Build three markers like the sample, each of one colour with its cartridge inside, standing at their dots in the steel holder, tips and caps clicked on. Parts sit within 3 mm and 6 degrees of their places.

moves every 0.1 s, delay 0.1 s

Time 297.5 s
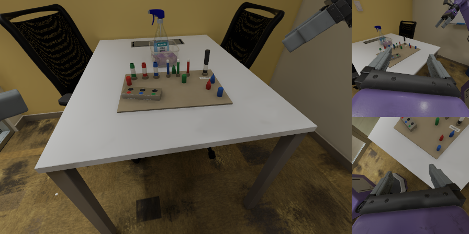C541 R562529346441577525553513584094e616550283 L445525298562508578576520438094e368569202

hold
B501500505
B504500516
B508500533
R498500501 B512501549
L498501500 B514501563
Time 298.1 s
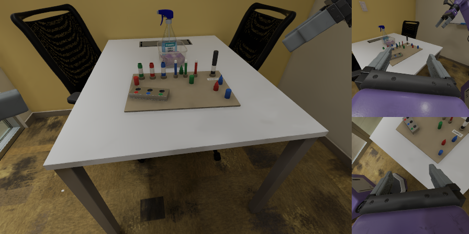C541 R555530352440577522549513586094e611551290 L440526299559508581578521441094e367571199

R497500501 B516501571
B518501575
B518501575
B517501572
B515501564
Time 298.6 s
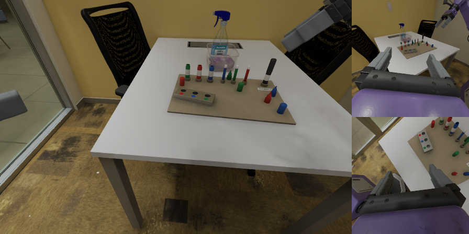C540 R559530349441577523551513585094e617551282 L444526298560508580577520440094e369570202

L500499499 B512501551
R501500499 B509500535
R502500499 B505500518
hold
R503500499 L502499500
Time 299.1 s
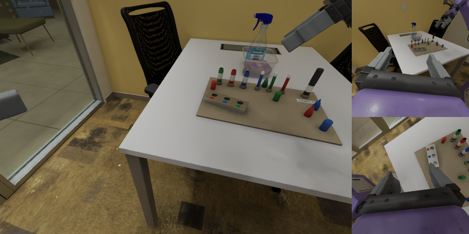C540 R561530348441577525553513584094e615550283 L444526299562508578576520438094e367570203

R502499499
hold
hold
hold
R500503505501503501460
R499507512501506501460
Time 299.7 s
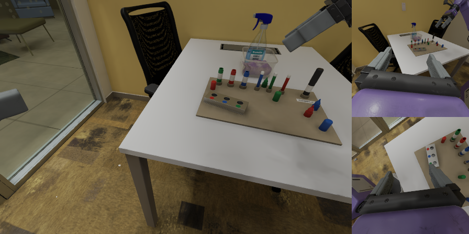C540 R561529347441577525553513584094e615551283 L444526300562508578575520438094e367570204

R498514523502512502460
R497519532504516503478
R497524540505521504500
R497527544506523504500
R497528546507525503500
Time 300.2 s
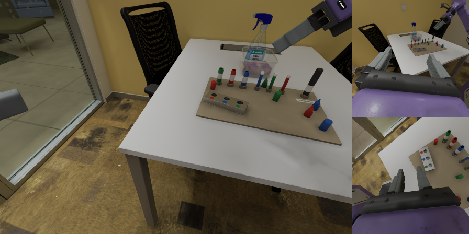C540 R561535356444575536565512575034e617554284 L444526300562508578575520438094e367570204

R497528547507525503500
R498528547508526502500
R498528547508525502500
R499529546508525501500
R499529546508525501500
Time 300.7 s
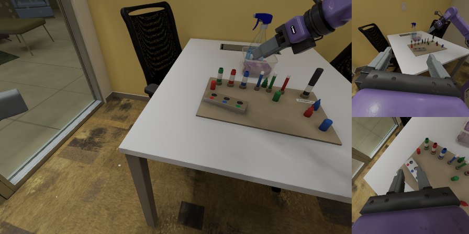C540 R560546374458569559586509550034e618559285 L444526300562508578575520438094e367570204

R500529546508525500500
R500529547508525499500
R501529548508524499500
R502531549507524498500
R502531551507523498500
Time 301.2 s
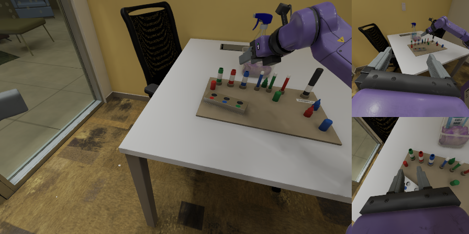C540 R560558395484561577598505517034e614558291 L444526300562508578576520438094e367570204

R503533551507523497500
R503532551506522497500
R504531549506520497500
R503525540505516497500
R503519530504512498500
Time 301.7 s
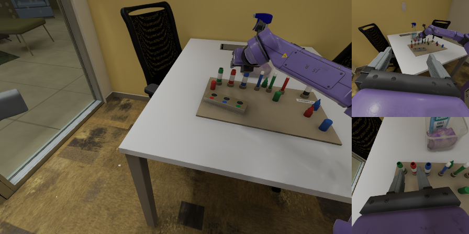C540 R562571414509556583599502488034e602554302 L444526300562508578576520438094e367570204

R502511518503508498500
R501506510
hold
hold
hold
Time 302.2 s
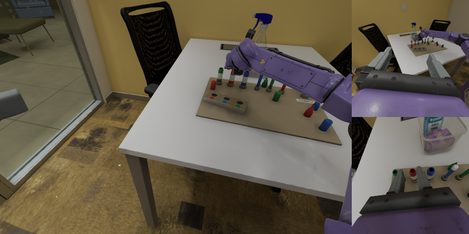C540 R562575421518553583598500479034e598554305 L444526300562508578576520438094e367570204

hold
R499497495500501500500
R499495490500502500500
R498493488500504500500
R499493490500506500500
R499496494500508500500
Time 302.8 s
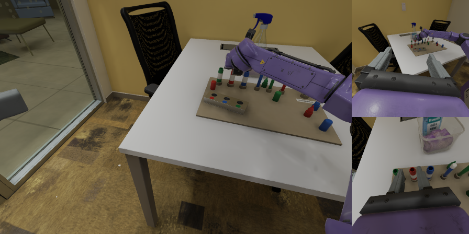C540 R562574418520553583597500476034e599553304 L444526299562508578575520438094e367570204

R500499498500509500500
R501503502500508500500
R502505505
R502506505
R502505505
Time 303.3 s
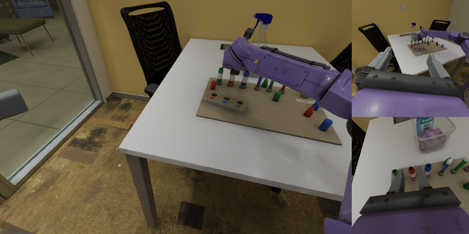C540 R562574418528553580594500467034e595551306 L444526300562508578576520438094e367570204

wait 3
R500500500
hold
hold
R501505504
R503510508
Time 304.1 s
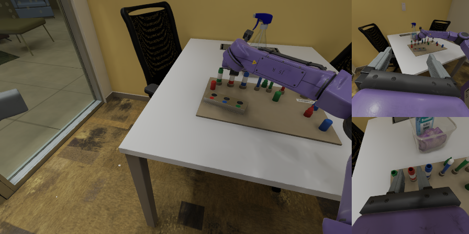C540 R562575419528553580594500467034e595552306 L444526300562508578575520438094e367570204

R505516513
R506519515
R506519515
R505516513
R503511508
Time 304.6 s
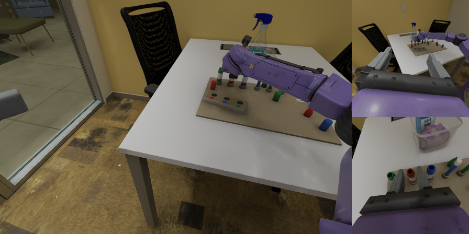C540 R564582424528553580594500467034e593555309 L444526300562508578576520438094e367570204

R501506504500500500500
hold
hold
R500499500
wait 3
R500499500
hold
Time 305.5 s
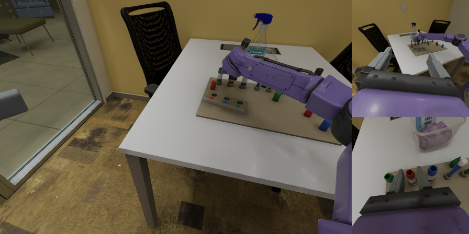C540 R565583425528553580594500467034e592555309 L444526300562508578575520438094e367570204

R500499500
hold
hold
R500500500500500500466
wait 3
R500496500
R500488500
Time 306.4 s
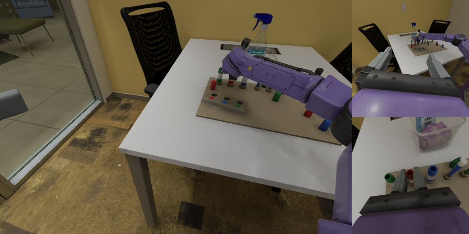C540 R565583425528553580594500467021e592555309 L444526300562508578575520438094e367570204

R499480499
R497474497500499500500
R493476492500496500500
R488482487500493500500
R481489479500489500500
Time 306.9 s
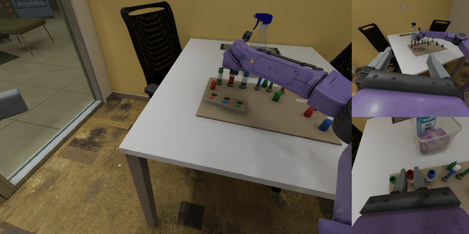C540 R563575424527553581595500469021e593552308 L444526300562508578575520438094e367570204

R474493472500485500500
R467495465500481500500e527507483
R463495460500478500500
R461495457499477500500
R461495457499477500500
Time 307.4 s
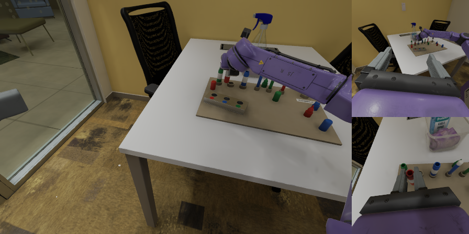C540 R552573412508552585600500490021e603554301 L444526300562508578575520438094e367570204

R464496461499479500500
R470499467500482500500
R478503476500486500500
R486509484500491500500
R492511491
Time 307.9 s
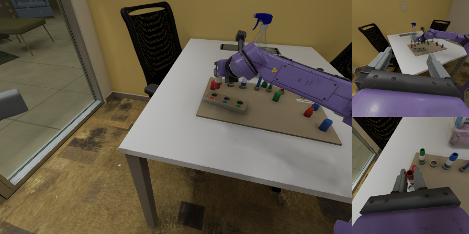C540 R540572399487553584599499515021e608557297 L444526300562508578575520438094e367570204

R496510496
R498505499500499501500
hold
R500500500
hold
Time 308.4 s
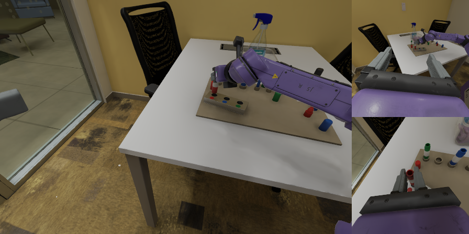C540 R538575397484553583598500518021e609558296 L444526300562508578575520438094e367570204

hold
R501502498
R501505497
R501510496
R501514498
R500516499
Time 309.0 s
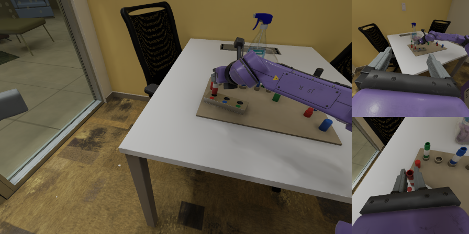C540 R539576397484553583598500518021e610559296 L444526300562508578575520438094e367570204

R500516500
R500512500
hold
hold
hold
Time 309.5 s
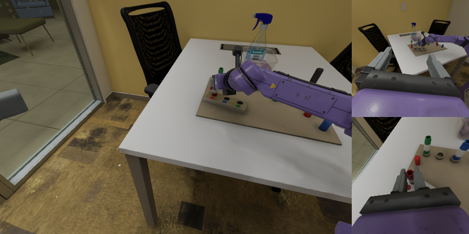C540 R539581397484553583598500518021e610560296 L444526300562508578575520438094e367570204

hold
hold
R500500500500500500515
hold
hold
hold
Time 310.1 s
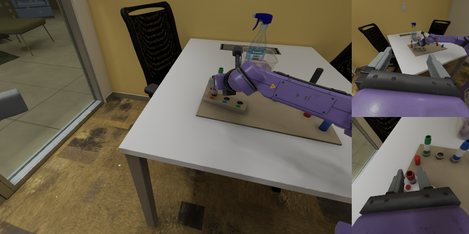C540 R539581397484553583598500518036e610560296 L444526300562508578575520438094e367570204

R500499498
R502496493
R506492487
R514487483500502500500
R524483483500504500500
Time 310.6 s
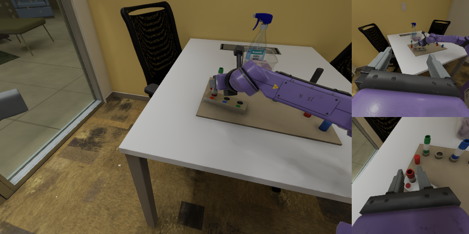C540 R540579393484553584598500518036e612561294 L444526300562508578575520438094e367570203

R534481488499506499500
R543480495499508499500
R553479501499510500500
R562477504499512500500
R568475504499513500500
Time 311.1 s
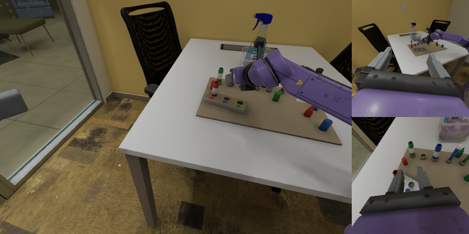C540 R554572391492553584600500509036e617563288 L444526300562508578575520438094e367570204

R570474504500514500500
R568475504500514500500
R566477505500513500500
R562482506499512500500
R560488509499512499500
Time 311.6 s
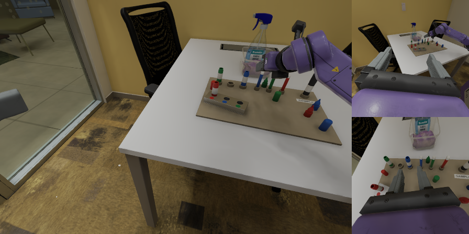C540 R583562393508554584600500490036e621567282 L444526300562508578575520438094e367570204

R557498512499511499500
R555505516500511499500
R553513518500510500500
R549517519500509500500
R539516516500507500500
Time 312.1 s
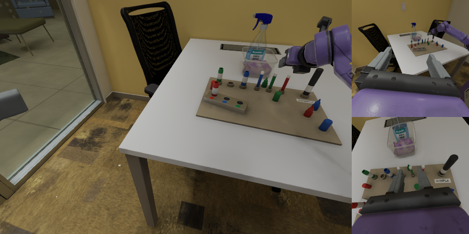C540 R605564398520555581597500476036e621568282 L444526300562508578575520438094e367570204

R528512512500505500500
R517508507
R509504504
hold
hold
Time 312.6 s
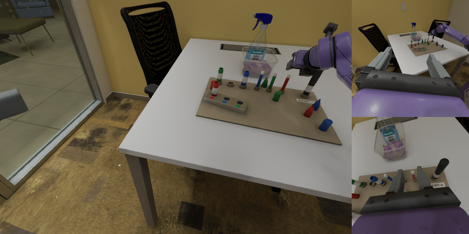C540 R613567402523555580596500472036e621568282 L444526300562508578575520438094e367570204

hold
R500500500
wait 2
R500500500500501500500
hold
R501504503
R503510507
R505517511
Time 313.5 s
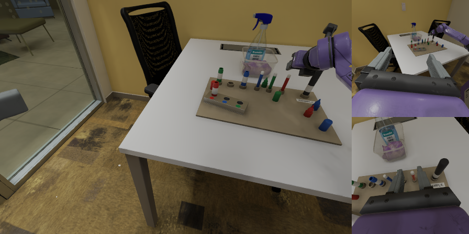C540 R613568402524555580596500471036e621568283 L444526300562508578575520438094e367570204

R506521514
R506520514
R505517512
R504511508
hold
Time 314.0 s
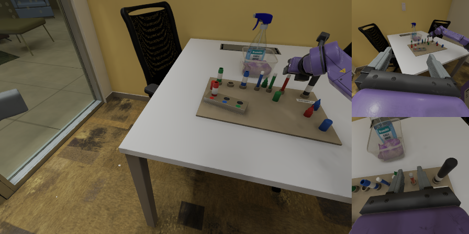C540 R615576407524555580596500471036e620568284 L444526300562508578575520438094e367570204

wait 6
R500501500
hold
hold
hold
hold
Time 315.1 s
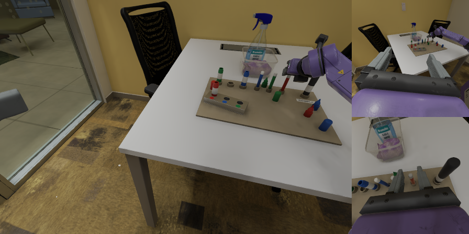C540 R616576408524555580596500471036e620568285 L444526300562508578575520438094e367570204

R500500499500500500464
hold
hold
R500499500
R500495500
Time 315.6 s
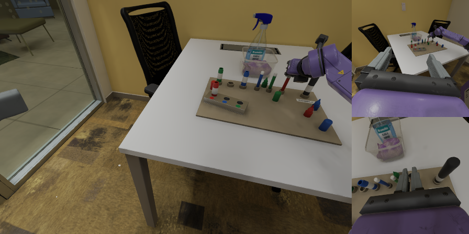C540 R616576408524555580596500471011e620568284 L444526300562508578575520438094e367570204

R500488500
R499476500
R497462500
R491451499500498500500
R482443497500497500500
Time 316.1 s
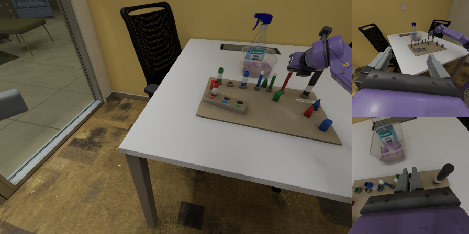C540 R615570408523555580596500472011e620568285 L445527298562508578576520438094e368571202

R469445495500494500500
R455452493500492500500e489481509
R444465492500490500500
R435480491500489500500
R431490490500488500500
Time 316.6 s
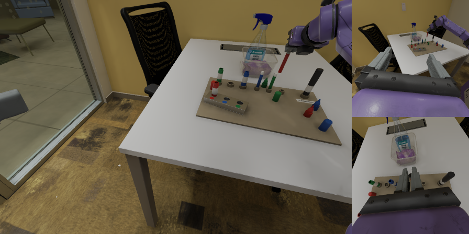C540 R598550405515555582598500482011e614557289 L444526300562508578575520438094e367570204

R429497490500487500500
R428500489500487500500
R428502489500486500500
R428503489500487500500
R428504489500487500500
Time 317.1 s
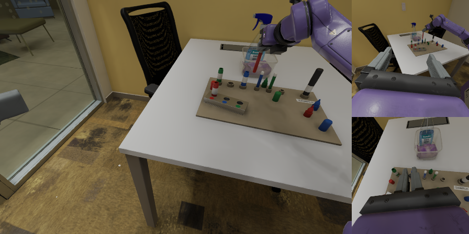C540 R573549402503554584600500497011e612555291 L444526300562508578575520438094e367570203

R429503489500487500500
R432503489500487500500
R440503490500489500500
R451504492500491500500
R464507494500493500500
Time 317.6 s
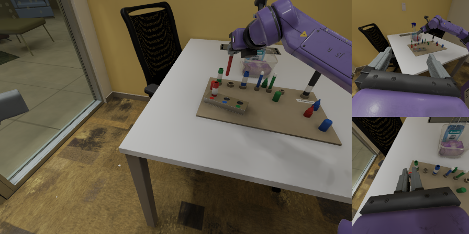C540 R546550398489555583599499513011e607551295 L444526300562508578576520438094e367570203

R478511496
R488512498
R495510499
hold
hold
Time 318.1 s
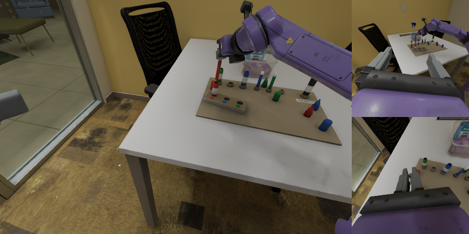C540 R539554397485555582598499518011e605551297 L444526300562508578575520438094e367570203

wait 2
R500503500
R500507500
R500513500
R500517500
R500524500
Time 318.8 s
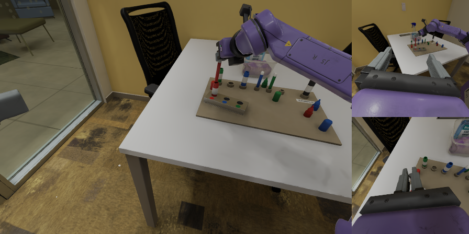C540 R539556397485555582598499518011e606551297 L444526300562508578575520438094e367570203

R500535500
R500546502
R500541501
R500533499
R500526499
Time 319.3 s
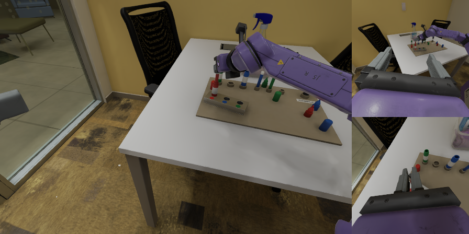C540 R538569396485555582598499518011e608557296 L444526299562508578575520438094e367570203

hold
R500509500499499501500
hold
hold
R500500500500500500500
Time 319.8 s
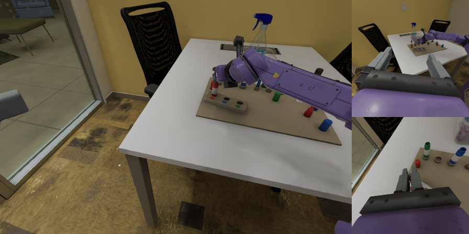C540 R538575397484555582598500519011e609558296 L444526300562508578575520438094e367570203

hold
hold
hold
R500500500500500500527
hold
hold
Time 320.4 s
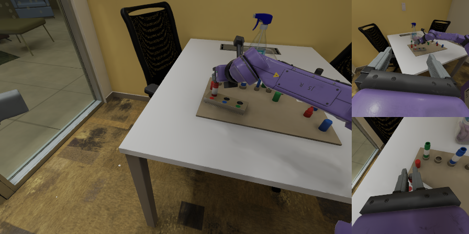C540 R539575397484555582598500519039e609558296 L444526300562508578575520438094e367570203

hold
R502498497
R504496492500501500500
R509494487500502500500
R515495484500503500500
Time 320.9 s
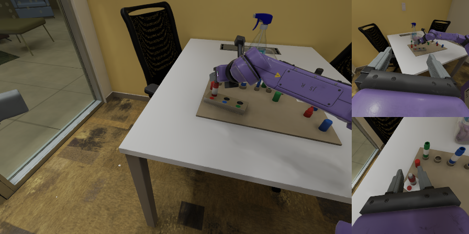C540 R540574395485555582598500518038e610558295 L444526300562508578575520438094e367570203

R525497482500505500500
R536499480499508500500
R547499477499511500500
R556499474499513500500
R562500471499515499500
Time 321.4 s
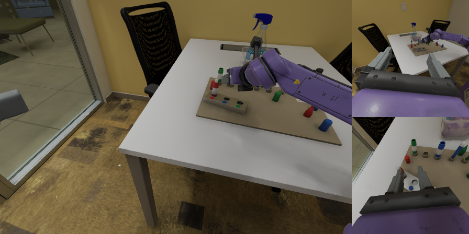C540 R553573387493555583600500508038e618564287 L444526300562508578575520438094e367570203

R565500470499516500500
R566501469499516500500
R566500469499516500500
R564501470499515500500
R561502472498514500500
